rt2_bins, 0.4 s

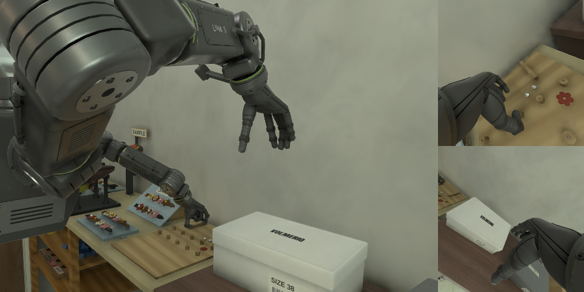R 373 -373 419, 0 0 -100, 100 0 0, 81, tips 13 -10 103, 18 89 104, 3 90 105, -11 90 102, -24 88 86. L 623 111 53, -1 -2 -100, -100 1 1, 26, tips 13 -13 90, 13 -66 92, 5 -37 62, -8 -34 55, -18 -33 50. Base. Camera -104 -767 494, 68 72 -13, 73 -68 2

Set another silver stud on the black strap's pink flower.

0 128 128 128 128 128 128 0 128 128 128 128 128 128 128 128 128 128 128 128 128 128 128 134 119 119 129 129 127 173 128 128 128 128 128 128 128 128 128 128 128 128 128 128 128 128 128 128
